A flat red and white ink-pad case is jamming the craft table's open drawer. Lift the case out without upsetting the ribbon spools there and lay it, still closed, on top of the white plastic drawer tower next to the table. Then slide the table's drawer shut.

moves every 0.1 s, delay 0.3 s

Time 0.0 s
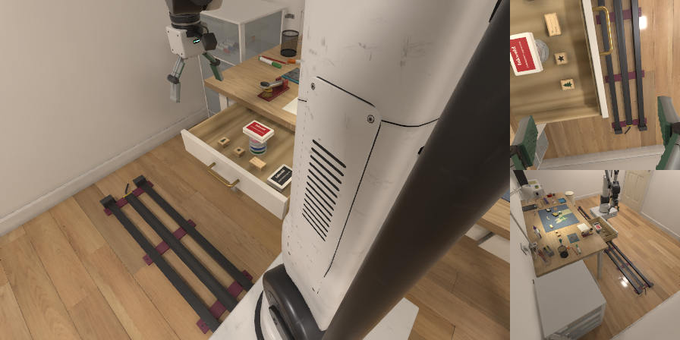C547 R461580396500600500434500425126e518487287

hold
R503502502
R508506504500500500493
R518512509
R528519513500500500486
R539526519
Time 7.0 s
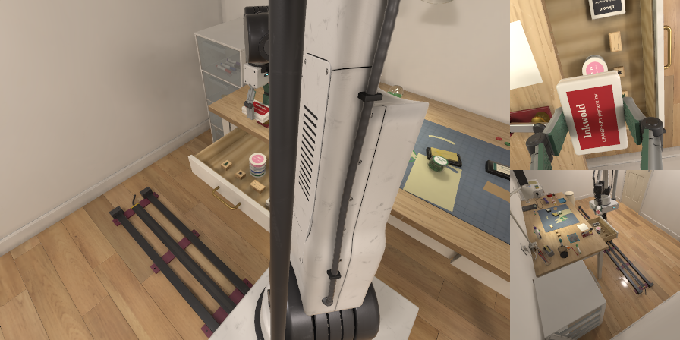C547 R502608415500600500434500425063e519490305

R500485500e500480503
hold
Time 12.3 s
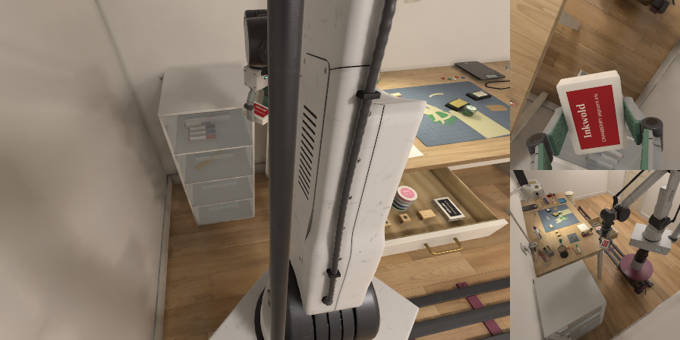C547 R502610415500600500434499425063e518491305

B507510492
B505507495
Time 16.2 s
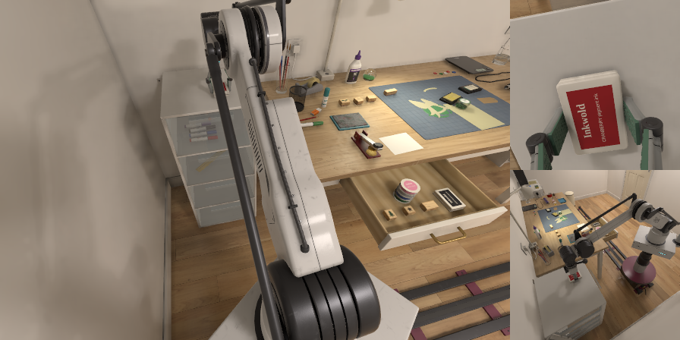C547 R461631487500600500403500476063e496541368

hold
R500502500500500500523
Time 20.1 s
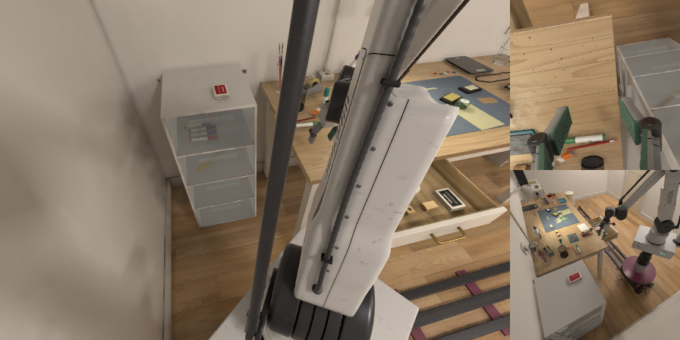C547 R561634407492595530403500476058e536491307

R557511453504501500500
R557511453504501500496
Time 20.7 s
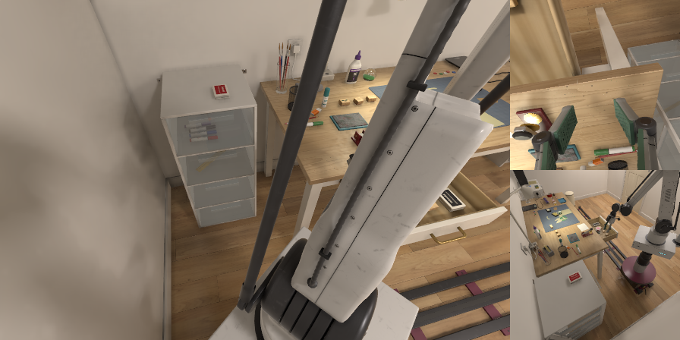C547 R589639384491592538403500476046e547492302

R557511453504500500500
R557511453504500501496
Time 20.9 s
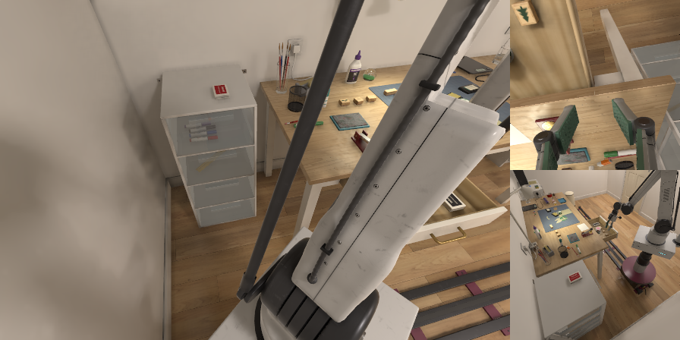C547 R598641377490591540403500476041e552493301

R557512453504500501500
R558512453504500501496
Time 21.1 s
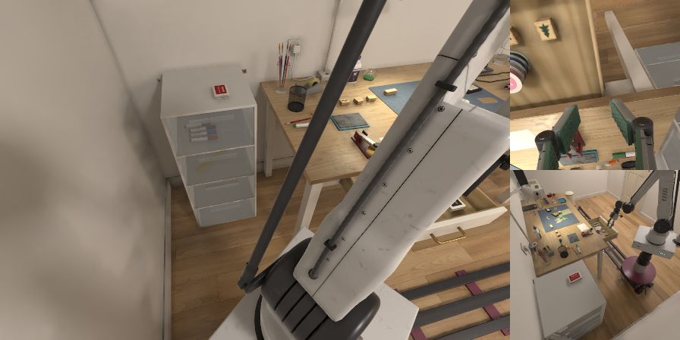C547 R607642369489590543403500476037e558495300

R558511453504500501500
R557512453504500501495
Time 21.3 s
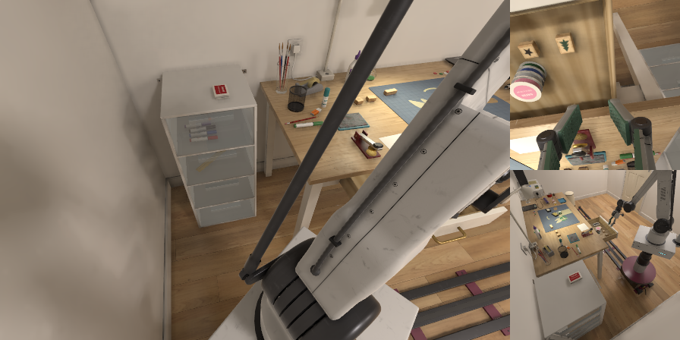C547 R617644362489588545403500476033e565497298

R557516455505500501500
R556521457505500501496
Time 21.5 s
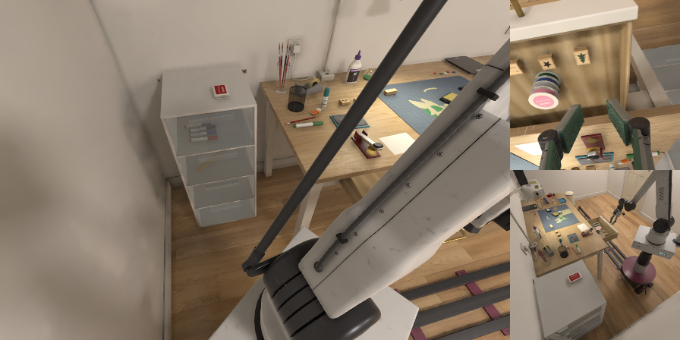C547 R626646354488587548403500476029e572499296

R553529462505501501500
R549536467504501501500
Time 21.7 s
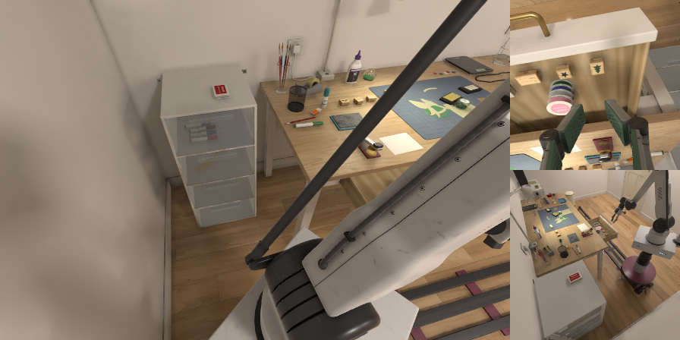C547 R636648347487586550403500476024e579503293

R542544474503500500500
R535549481
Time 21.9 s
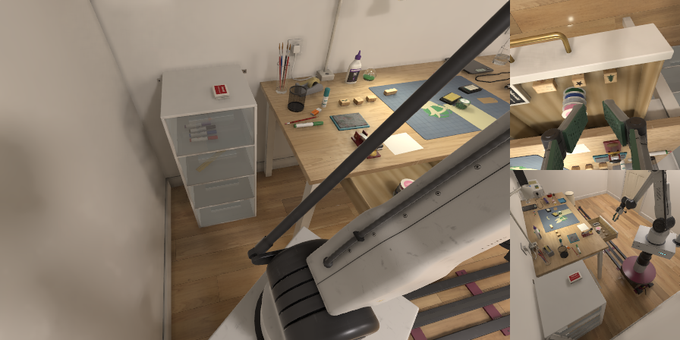C547 R645651340486584553403500475020e587508290

R528553489
R523555495
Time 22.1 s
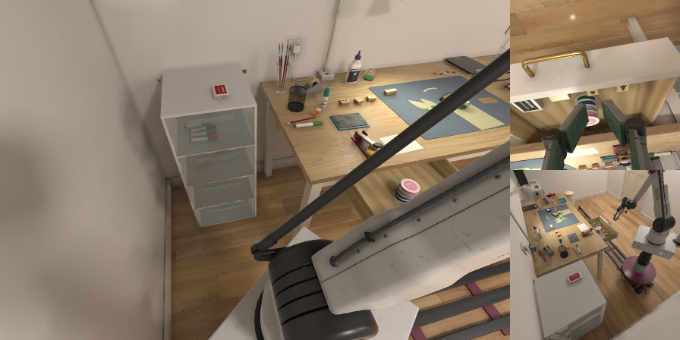C547 R653657335486582555403500476020e596514288

R518555499
R514553502
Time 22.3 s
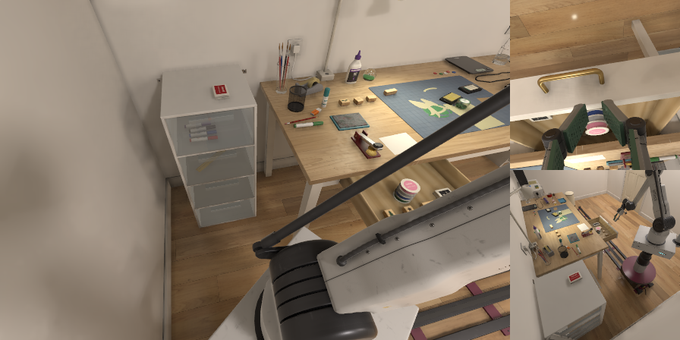C547 R658665332486582556403500476020e604522288

R509544503
R506533503
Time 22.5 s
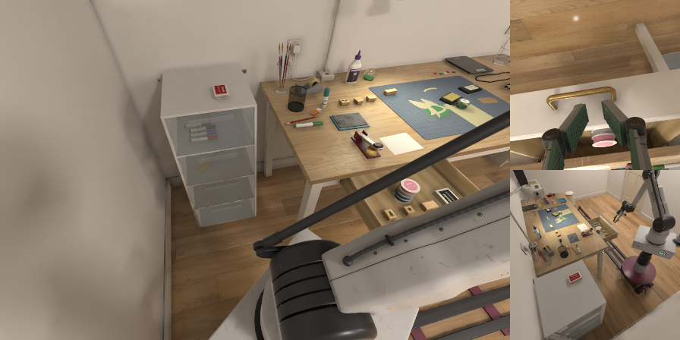C547 R662674331486582556403500476020e611529288

R503519502
hold
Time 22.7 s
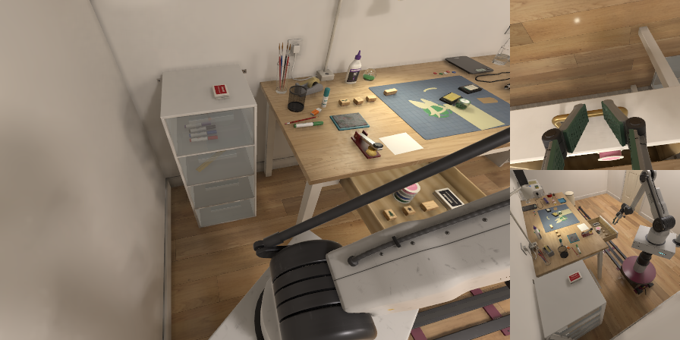C547 R664683331486582556403500476020e616536289

hold
hold
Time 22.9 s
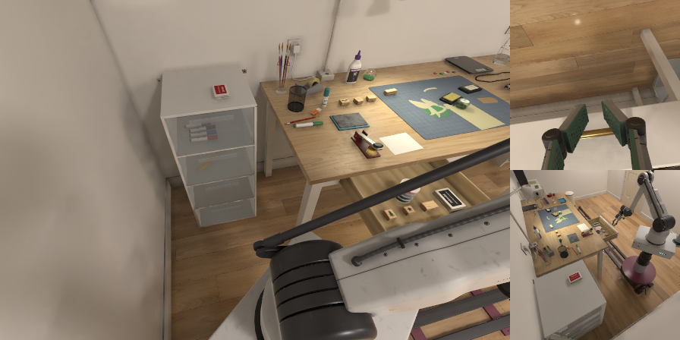C547 R665688332486582556403500476020e618540289

hold
R498500507
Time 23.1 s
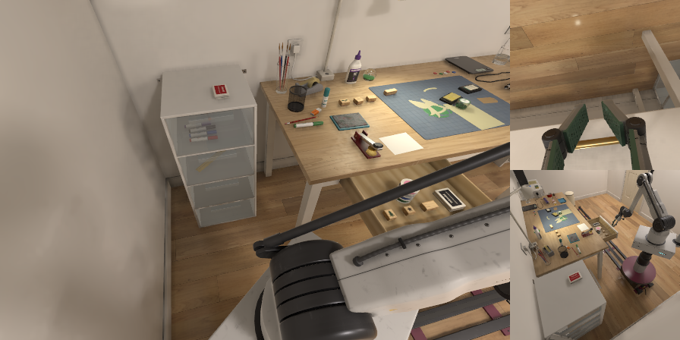C547 R665690332486582556403500476020e618540290

R497500514
R495501522
R494501526
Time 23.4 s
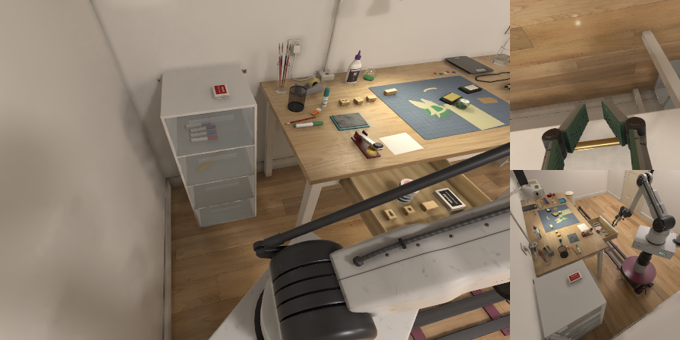C547 R665690332486582556403500476020e618540290

R493501528
R493500529
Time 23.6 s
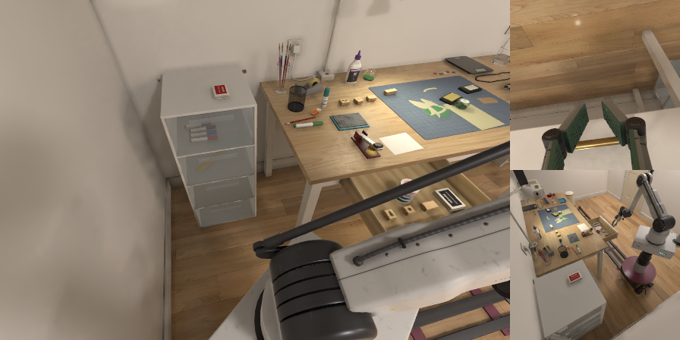C547 R665690335486582555403500476020e618540292

R491500535
R489499544
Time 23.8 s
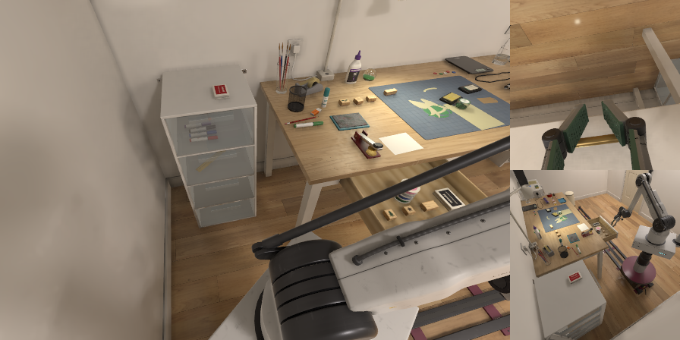C547 R664690339486582555403500476020e617540295

R487499554
R486499558
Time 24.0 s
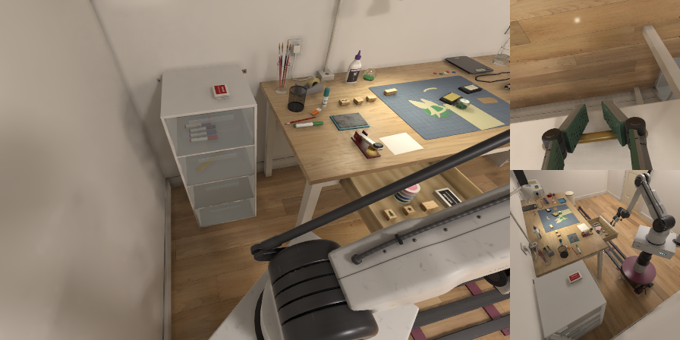C547 R663690343486582555403500475020e617540298

R485499561
R485499562
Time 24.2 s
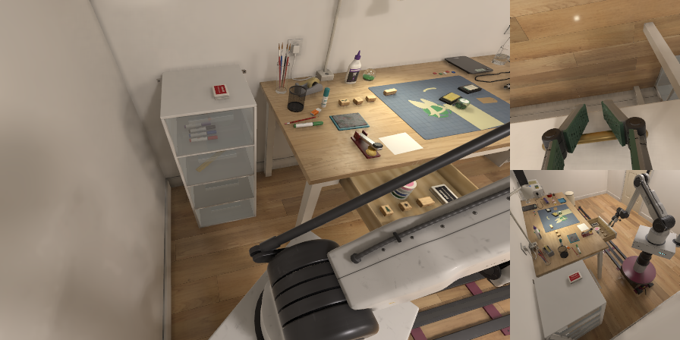C547 R661690350486582555403500475020e616540302

R485499562
R485499562
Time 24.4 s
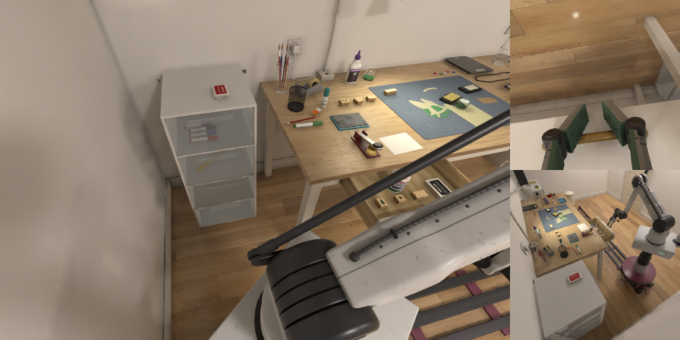C547 R659690359486582555403500475020e614541308

R485499562
R485499562
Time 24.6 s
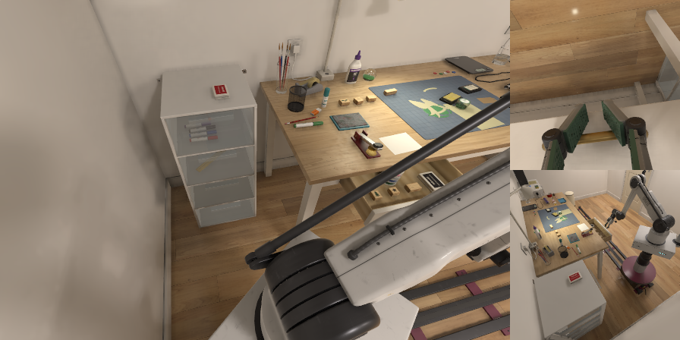C547 R656690368486582555403500475020e612541314

R485499562
R485499561
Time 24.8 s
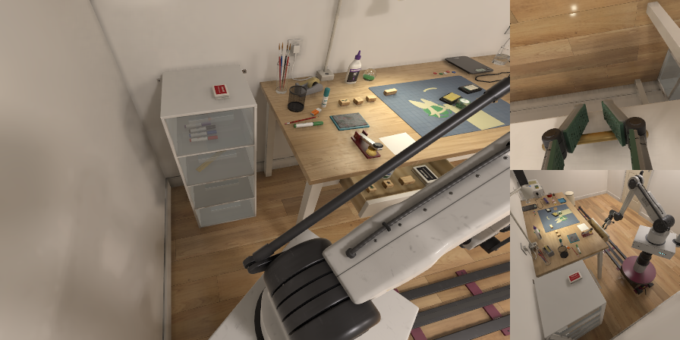C547 R654690378486582555403500475020e610541320

R486499557
R488499550
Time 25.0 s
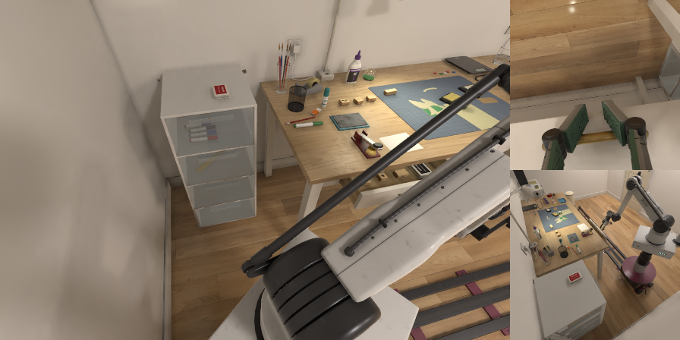C547 R652690387486582555403500475020e607542325

R490499539
R493499530
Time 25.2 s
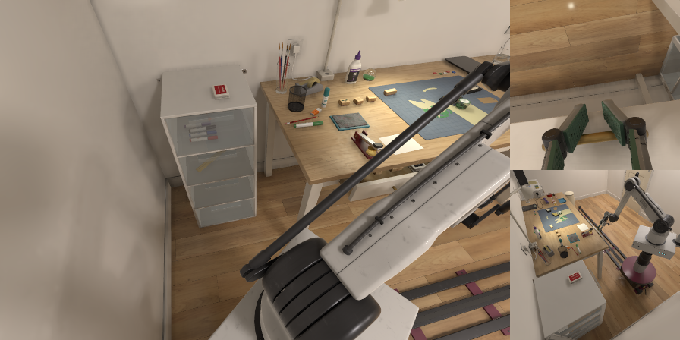C547 R649690397486582555403500475020e605543330

R494499522
R495499518
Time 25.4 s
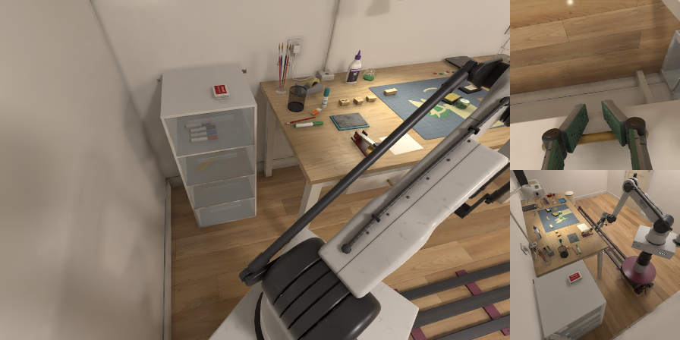C547 R647690404486582555403500475020e603544333

hold
R498499508
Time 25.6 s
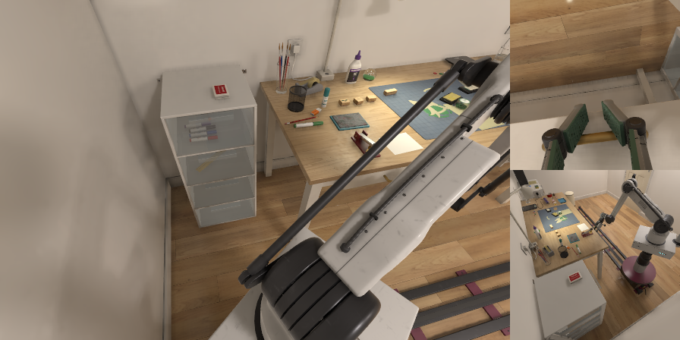C547 R646690409486582555403500475020e602544335

hold
hold
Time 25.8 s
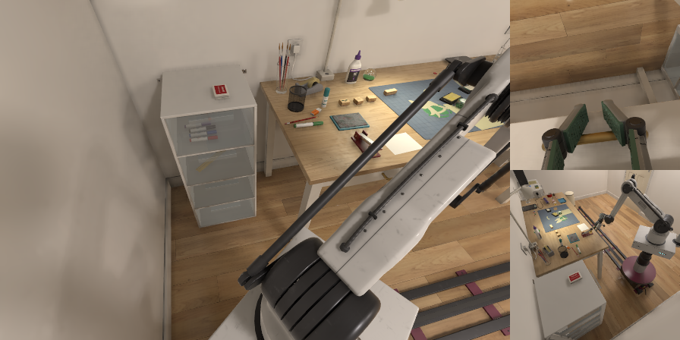C547 R646690411486582555403500475020e601545336

hold
R500497497
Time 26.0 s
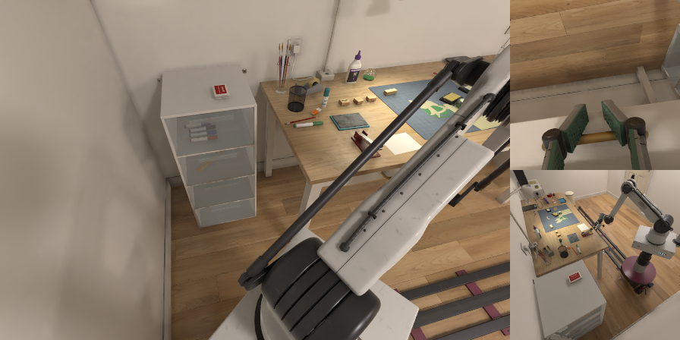C547 R646690412486582555403500475020e601545336

R502495490
R505490477
R509485466500501500537
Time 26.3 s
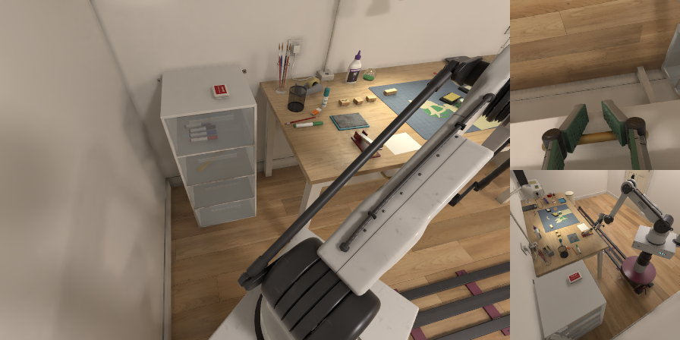C547 R646690412486582555403500475020e601545336

R511477457
R511469453500500500540
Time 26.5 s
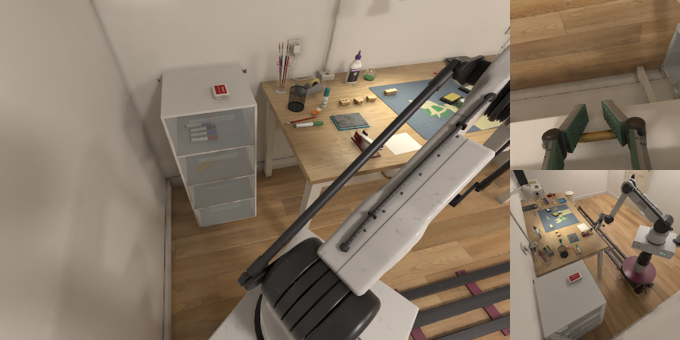C547 R646689409486582555403500475020e602543335

R511466454500500500540
R509467459500500501540
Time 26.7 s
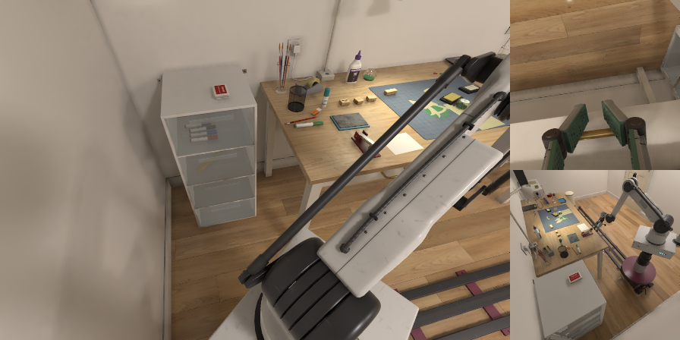C547 R648686403486582556403500476027e602540330

R507474469500500501537
R505480477
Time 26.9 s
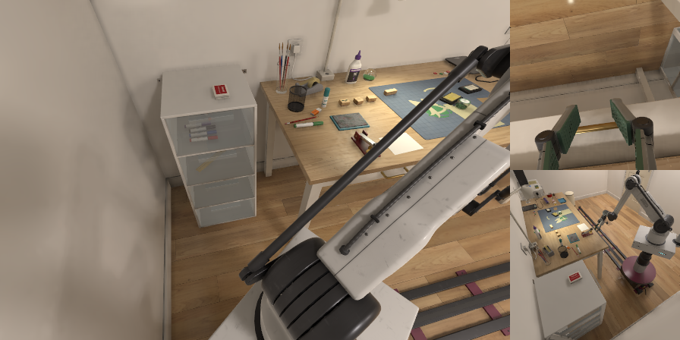C547 R650680395487582556403500476053e602535325

R503489487
hold
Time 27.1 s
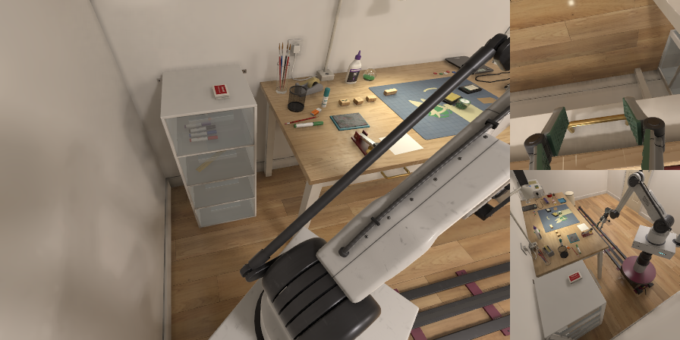C547 R651675389486582556403500476082e601531321

hold
hold
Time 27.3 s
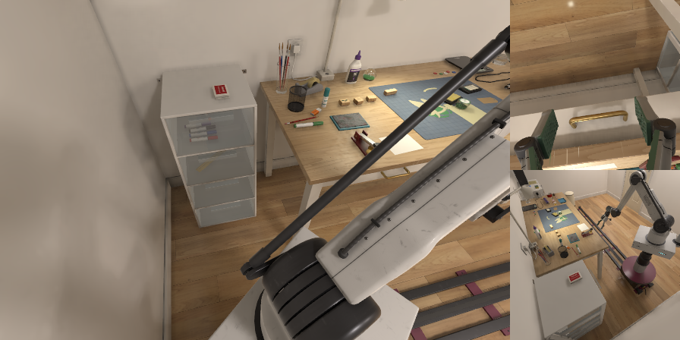C547 R652673386486582556403500476090e600529318

hold
hold
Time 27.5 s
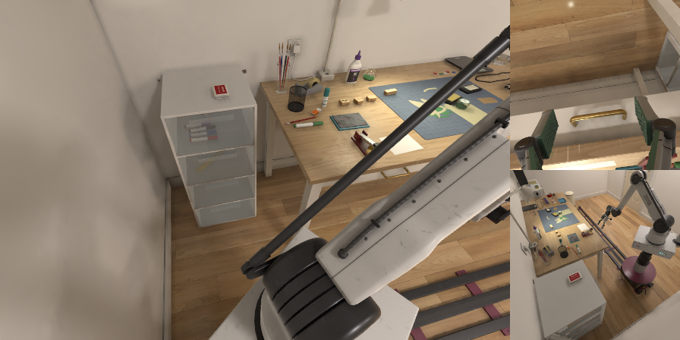C547 R652673386486582556403500476090e600528318

hold
hold
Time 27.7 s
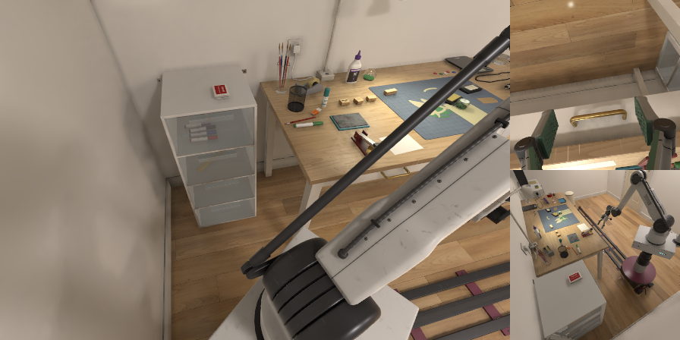C547 R652673386486582556403500476090e600528318

hold
hold
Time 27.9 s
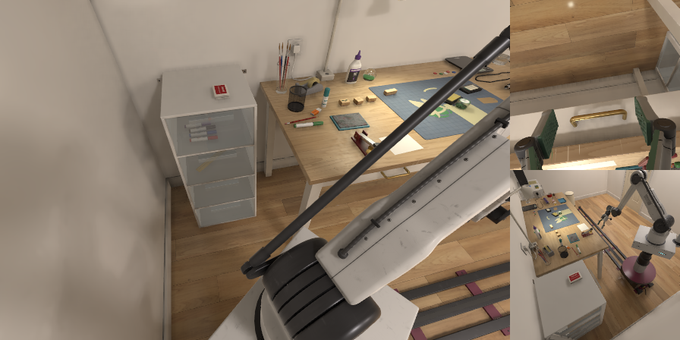C547 R652673386486582556403500476090e600528318

hold
hold
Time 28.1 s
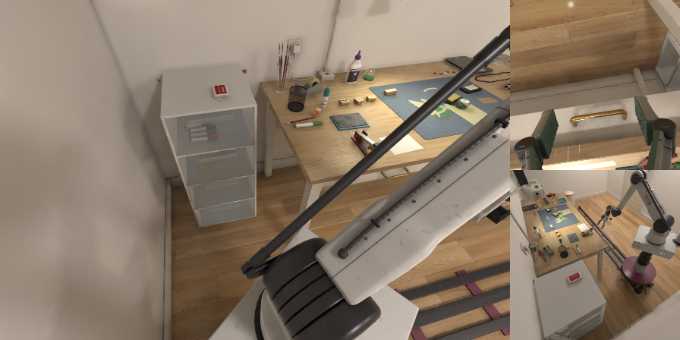C547 R652673386486582556403500476090e600528318

done
